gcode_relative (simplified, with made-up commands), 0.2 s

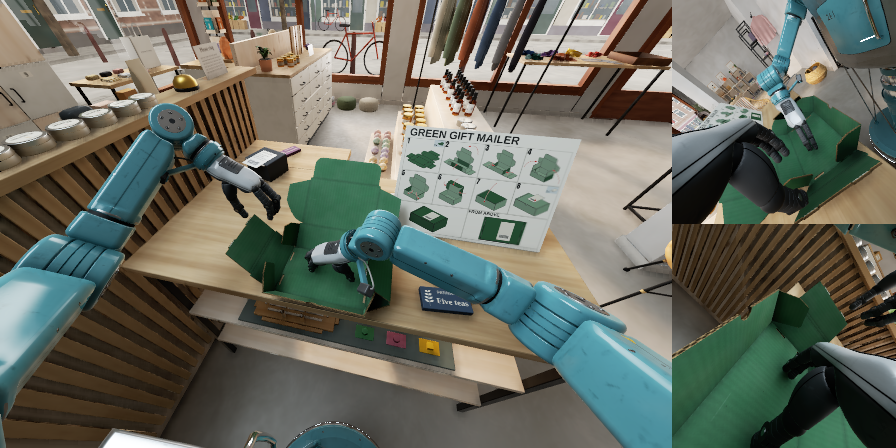R 474 66 839, 17 -7 -98, 21 98 -3, 89, tips 15 -6 125, 21 100 126, 5 96 125. L 521 246 976, -1 -12 -99, 2 99 -12, 52, tips 15 -13 125, 21 -80 125, 4 -80 125. Base. Head 8 45. Camera 162 11 1327, 70 10 -70, 14 -99 0

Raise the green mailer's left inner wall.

T1 G91 G1 X0.0 Y0.0 Z0.0 A0.0 B0.0 C0.0 S88.5
T1 M100 (middle) -0.9 2.2 0.2
T2 G91 G1 X23.3 Y-24.4 Z-18.7 A3.4 B4.2 C-1.6 S52.2
